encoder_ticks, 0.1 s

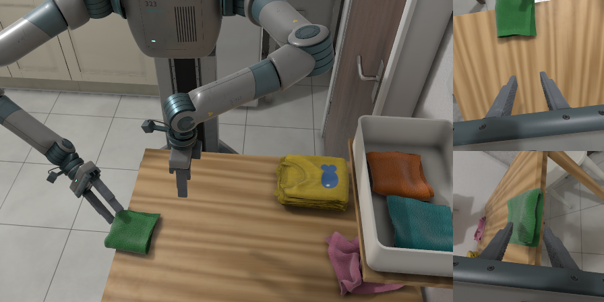R joints 73 55 -124 111 118 24 25, 584 -169 23, 59 68 -43, -7 -49 -87, 64. L joints 103 22 -106 94 102 -75 -25, 623 62 220, 0 -5 -100, -100 7 0, 49. Torso joints 725. Base. Camera 1388 198 1184, -68 -2 -74, -2 100 -1
2874,2668,632,3310,3391,2319,2335,64,3220,2302,839,3120,3212,1191,1762,49,725,0,0,2048

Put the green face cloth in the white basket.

2865,2628,637,3277,3411,2328,2331,64,3219,2302,840,3120,3212,1191,1762,49,726,0,0,2048
